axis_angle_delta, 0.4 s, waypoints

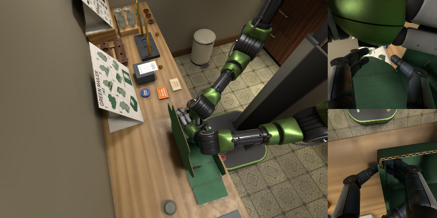R 421 -19 808, 0 12 -99, 1 99 12, 9, tips 0 -12 143, 12 13 145, -12 14 145. L 498 -29 897, 25 -93 -26, -7 25 -97, 48, tips 0 27 144, 12 -38 147, -12 -38 147. Base. Camera 629 297 1619, -9 -47 -88, -97 25 -4

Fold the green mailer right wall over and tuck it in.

right position: 0.0 0.0 0.0; rotation: 0.68 0.73 0.13 0.2; gripper: 0.0; thumb: 0.0 1.4 -0.5; index: 0.0 -1.6 -0.7; middle: 0.0 -1.4 -0.7
left position: 0.1 0.1 -0.9; rotation: -0.87 -0.33 -0.36 0.1; gripper: 6.9; thumb: 0.0 2.2 0.1; index: 0.0 -0.1 0.0; middle: 0.0 -0.1 0.0
base: 0.0 0.0 0.0
